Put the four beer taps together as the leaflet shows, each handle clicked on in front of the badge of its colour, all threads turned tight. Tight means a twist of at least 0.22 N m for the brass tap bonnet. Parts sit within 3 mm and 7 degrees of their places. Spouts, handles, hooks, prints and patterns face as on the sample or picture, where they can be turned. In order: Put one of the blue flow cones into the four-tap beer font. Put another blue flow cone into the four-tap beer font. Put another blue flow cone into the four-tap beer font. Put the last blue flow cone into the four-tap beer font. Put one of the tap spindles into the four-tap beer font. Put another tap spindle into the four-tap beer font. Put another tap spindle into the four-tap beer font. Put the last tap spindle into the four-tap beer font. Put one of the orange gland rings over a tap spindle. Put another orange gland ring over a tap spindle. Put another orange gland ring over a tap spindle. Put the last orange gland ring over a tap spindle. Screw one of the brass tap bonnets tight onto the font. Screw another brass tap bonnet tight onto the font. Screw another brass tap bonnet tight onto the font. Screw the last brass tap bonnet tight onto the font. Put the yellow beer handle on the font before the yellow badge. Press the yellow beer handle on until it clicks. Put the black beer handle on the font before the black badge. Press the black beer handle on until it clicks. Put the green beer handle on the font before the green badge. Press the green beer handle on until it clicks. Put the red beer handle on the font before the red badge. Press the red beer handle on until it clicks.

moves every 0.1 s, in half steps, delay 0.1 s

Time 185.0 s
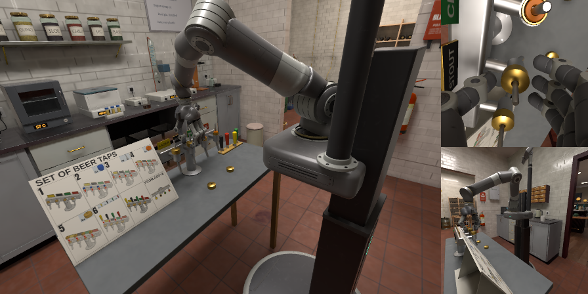C525 R460595477500600500592500461049t500463676i530533678m500535678r470533677e496488393

R500500498502394500500
R500500498502396500500e532454542
R502500498500396498500
R502498500500396500500
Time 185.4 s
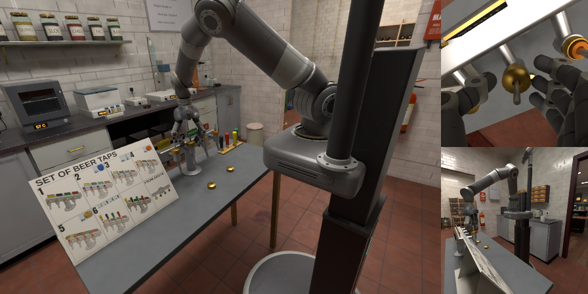C525 R460595476500600500591500540049t500463676i530534678m500535678r470534678e503477401

R500498498500394500500
R502498498500394500500
R502500500500394500500
R502500500500392500500
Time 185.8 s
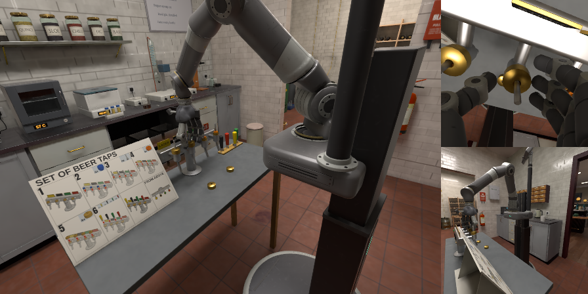C525 R460595476499600500532500595049t500463676i530534678m500535678r470534678e510470411

R502500500500392500500
R504498500500392500500
R504500500500394498500
R502500502500394498500
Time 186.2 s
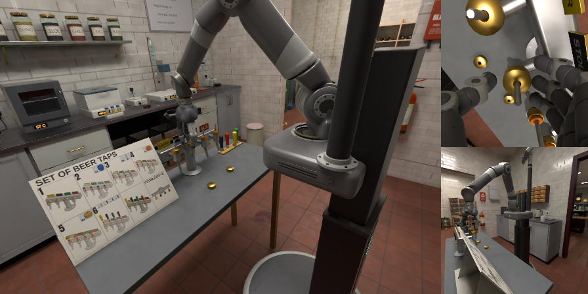C525 R460595476499600500451499587049t500463676i530534678m500535678r470534678e516465420

R502500502500392500500e516492529
R502498502500392500500
R502500500500394500500
R500500502500394500500
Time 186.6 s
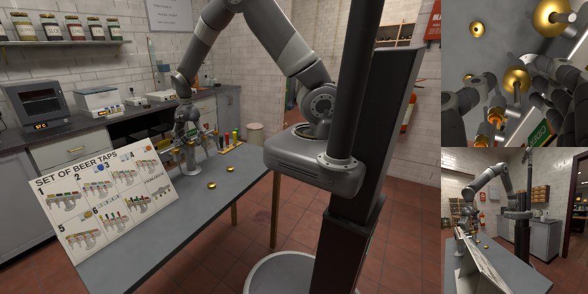C525 R461595476500600501402500522049t500463676i530534678m500535678r470534678e520463427

R500500502500392500500
R500500502500392500500
R500500502500394500500
R498500502500392500500
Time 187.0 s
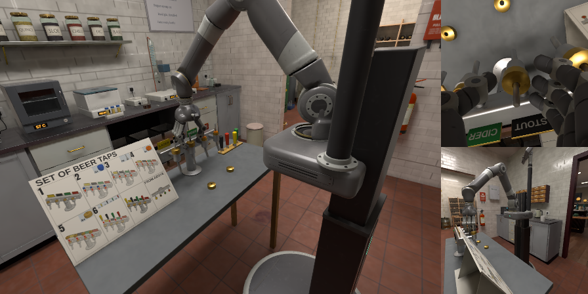C525 R461595477499600500418500442049t500463676i530534678m500535678r470534678e524462434

R498502502500392498500e509502523
R498502502500394498500
R496502500500394500500
R498502500500392500500
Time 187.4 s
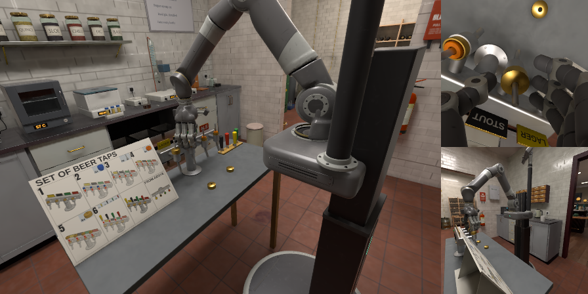C525 R460595477500600500488500401049t500463676i530534678m500535678r470534678e526463440

R500502500500394500500
R500500500500430500500
R500500500500474500500
hold
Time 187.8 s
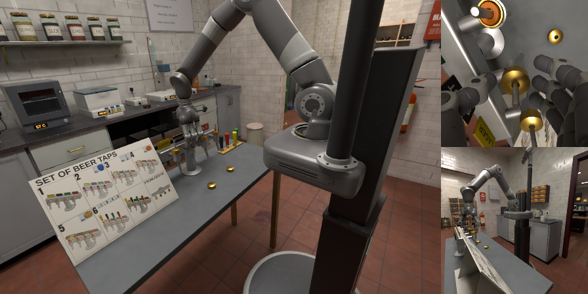C525 R460595477500600500549500413049t500463676i530534678m500535678r470534678e529463446

hold
Rt500506500i500494500m500493500r500493500
Rt500512500i500489500m500488500r500488500
Ri500489500m500488500r500488500
Rt500512500i500489500m500501500r500489500
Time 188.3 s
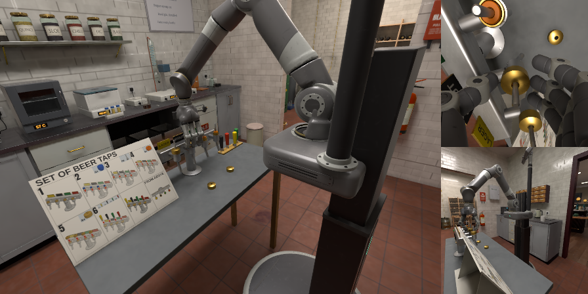C525 R460596477500600500549500413040t500467676i530530678m500530678r470529678e529463446

Rt500499500i500495500m500501499r500495500
Ri500496500m500501499r500496500
Rt500510497i500498499m500490498r500497499
Rt500524491i500492496m500484496r500491496
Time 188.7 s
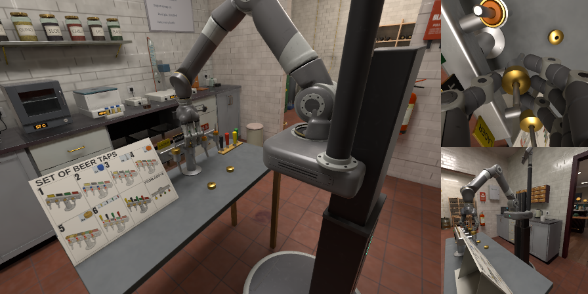C525 R460595477500600500549500413038t500470676i530520678m500531678r470520678e529463446

Rt500534485i500486494m500479494r500486494
Rm500479494
R502500496500510500500m500476493r500492497
R504500494500536500500t500529487i500497500m500474493
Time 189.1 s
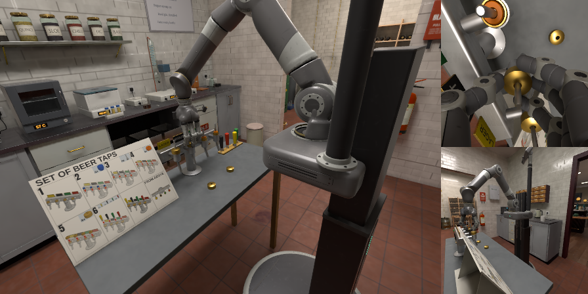C525 R459596478500600500549500413033t500476675i530509673m500532678r470508673e529463446

R504500492500562500500t500528487
R504500492500584502500e488494469
R504500492500596502500
R502498492502602500500
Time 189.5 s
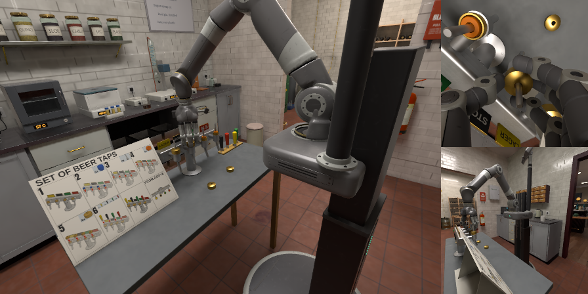C525 R460596478500600500507500400033t500476675i530506673m500532679r470505672e527463443

R502498492502602500500
R501500490500602500500
R499500490500602500500
R498498492500602500500
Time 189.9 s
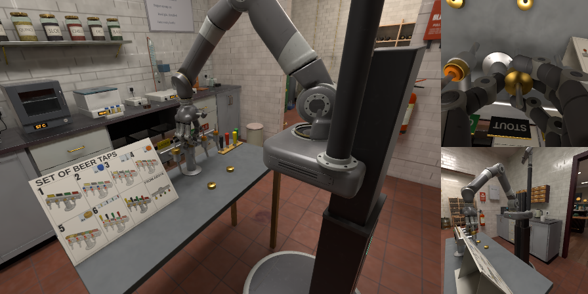C525 R461596478499600500435499424033t500476675i530506673m500532679r470505672e525463437

R496498492500600500500
R494500492500600498500e478506463
R494500494500602498500e476506460
R494498496502602498500t500527488m500472491
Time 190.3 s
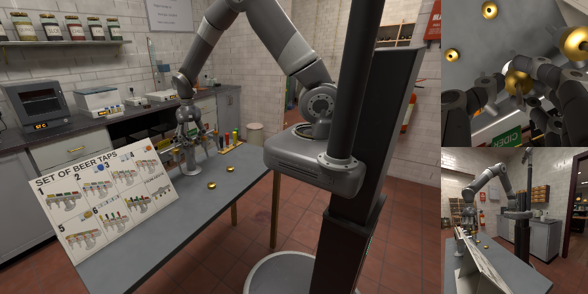C525 R461596477499600499400499491033t500477675i530506673m500533679r470505672e522463431

R494500496500602500500
R494500498500602500500
R494498500500602498500
R494498502500602498500
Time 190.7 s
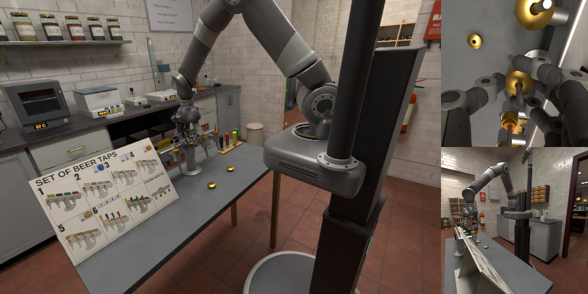C525 R461596476499600500423499563033t500477675i530506673m500533679r470505672e518464424

R494500502500602500500e474518462
R496498504500602500500
R498498506498602500500
R498500506498602500500
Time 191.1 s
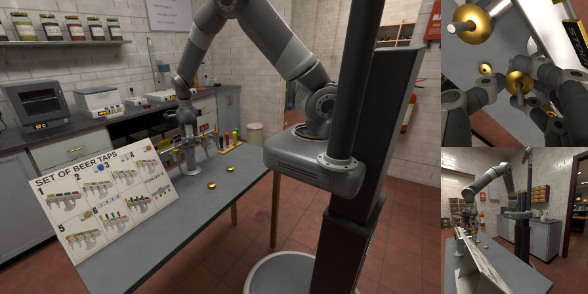C525 R460596475500600501490499599033t500477675i530506673m500533679r470505672e513467416

R500498506500602500500
R502498506500602500500e472526460
R504500506498602502500
R504500506498602502500
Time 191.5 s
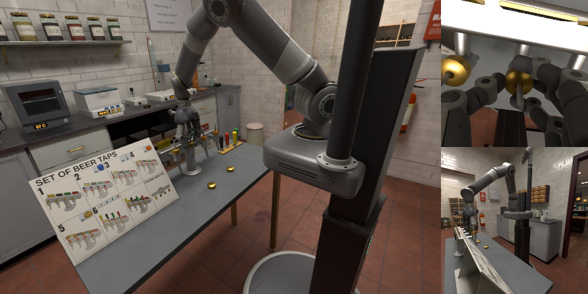C525 R459596475500600501562499578033t500477675i530506673m500533679r470505672e507472408

R506498504498602500500
R508498504500602500500
R508500502500598502500
R508498500500588502500e476538466
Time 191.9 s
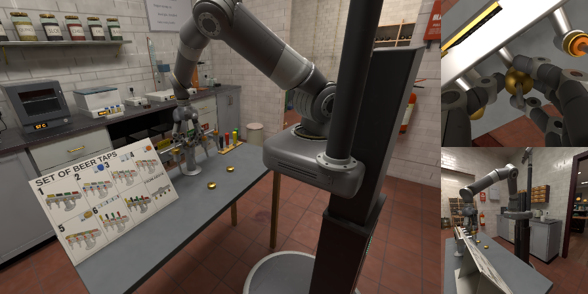C525 R458596476500600501599500512033t500477675i530506673m500533679r470505672e501480400

R508498500498572500500
R508498498500554500500
R508498496500542502500
R508498496500538502500
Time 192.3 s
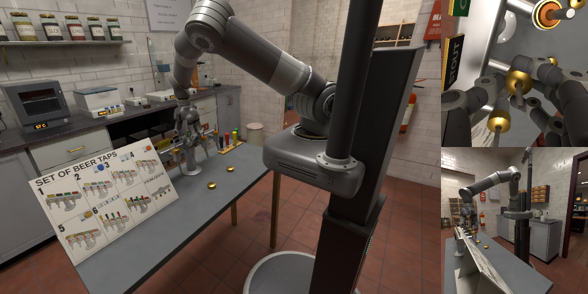C525 R459596477500600501591500459033t500476675i530506673m500533679r470505672e497487394

R508500496500538502500
R508498496500538500500
R506498494500538500500
R506498494500538502500
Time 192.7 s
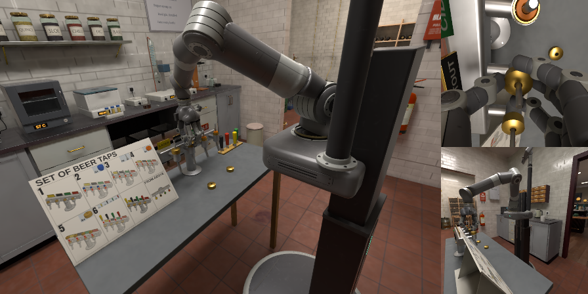C525 R459596477500600501576500435033t500476675i530506673m500532678r470505672e495491392

R506498494500538502500
R506498494500538500500
R506498494500536500500
R506498494500526502500
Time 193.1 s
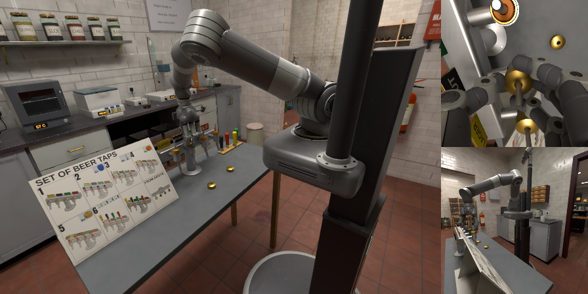C525 R459596478500600501556501417033t500476675i530506673m500533678r470505672e493495390

R506498494500518500500
R502498498500498500500t500527488m500471490
hold
hold
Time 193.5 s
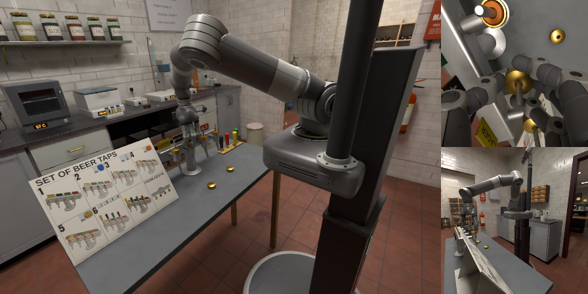C525 R459596478500600501549501413033t500477675i530505673m500533679r470505672e492496389

hold
hold
R502498498500518500500
R504498498500534500500
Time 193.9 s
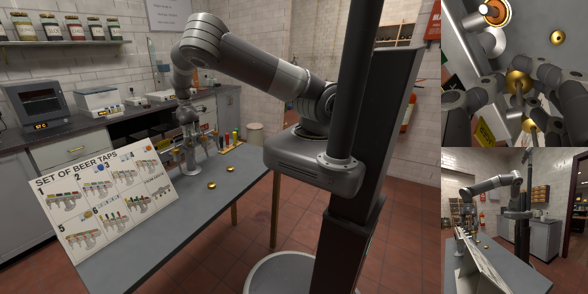C525 R459596478500600500548501412033t500477675i530505673m500533679r470505672e492496390

R504498498500538500500
R504498498500538502500
R504498498500536502500
R504498496500532500500
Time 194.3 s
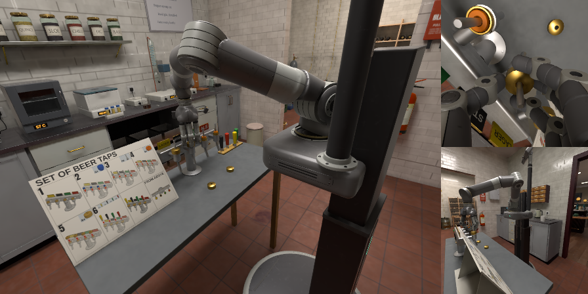C525 R459596478499600500524501403034t500477675i530505673m500534679r470505672e491499388

R504498496500520500500
R504500496t500525489m500468490
hold
Rt500526488i500501500m500467489r500499500
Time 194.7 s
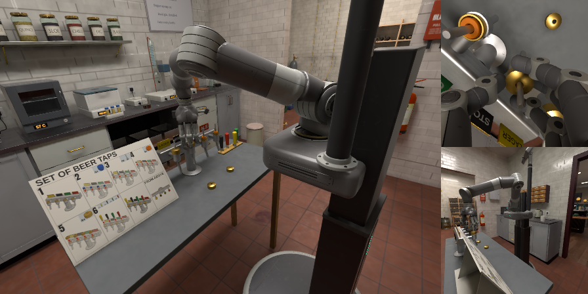C525 R460596478499600500514500401034t500477675i530504672m500534679r470505672e490502387

Rt500520492i500499500m500474493
R502498496t500507498i500499500m500491499
R502496496t500499500i500501500m500501500r500501500
R502496496t500498500i500503500m500502500r500503500
R502496498t500497499i500505500m500503499r500505500
R502496498t500497500i500505501m500504500r500506501
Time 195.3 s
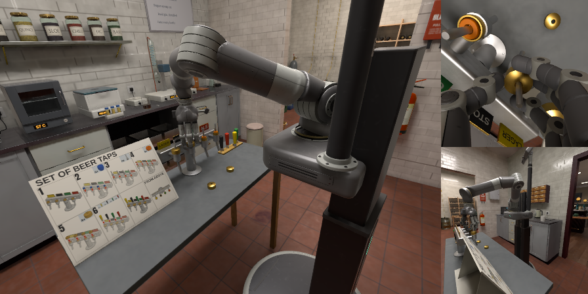C525 R460596478499600500513500401039t500474676i530505672m500536679r470505672e490501387

Rt500488500i500523504m500511500r500523504
Rt500486500i500525505m500507500r500525505
Rt500489500i500522504m500503499r500522504
Rt500496500i500513502m500497499r500512502
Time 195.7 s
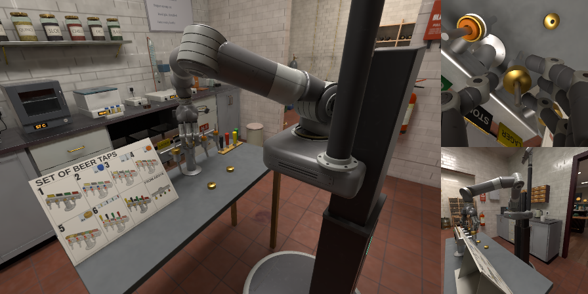C525 R460595478499600500513500401057t500463676i530526676m500544679r470527676e490501387

R500496500m500494499r500506501
R504476496m500493500
R515458487m500495500
R540466466
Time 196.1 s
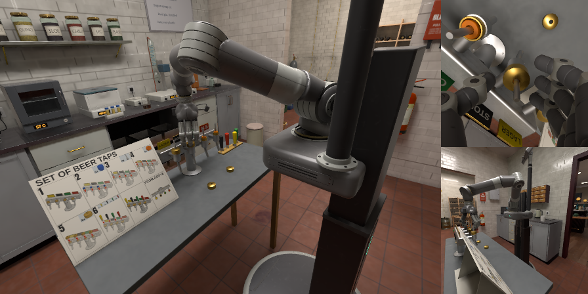C525 R461592477499600500513501401053t500461676i530535678m500538678r470535678e491500386

R559486447500498500500r500501500
R557508447500486498500
R547522457500474498500
R536526470500466498500
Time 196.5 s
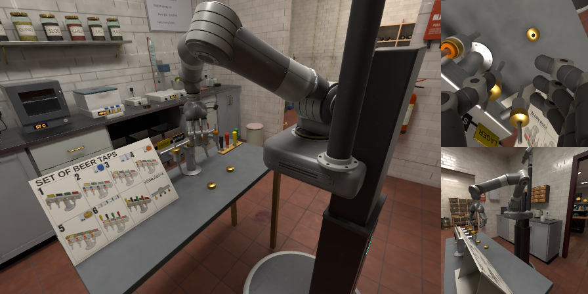C525 R472590467499600501520501402052t500461676i530535678m500536678r470536678e498493376

R528522476500464498500
R526522475500466498500
R525524477500466500500
R523526479498466500500
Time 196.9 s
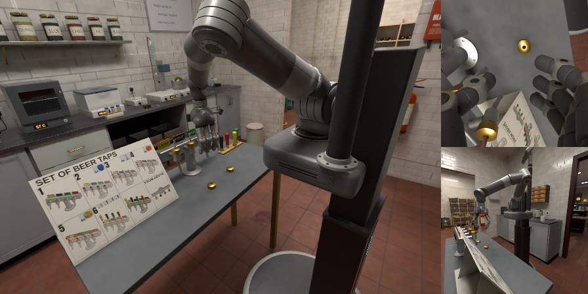C525 R478595461500600501546501411052t500461676i530535678m500536678r470536678e503489373

R523526479498466498500
R519528481500466500500
R517532483500464500500
R511536489500464500500
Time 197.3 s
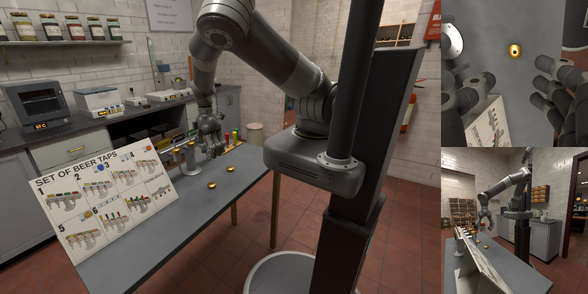C525 R483602457499600500568501427052t500461676i530535678m500536678r470536678e506486373

R506538494500466500500
R500540498500466500500
R496540500500466500500
R494538504500466500500
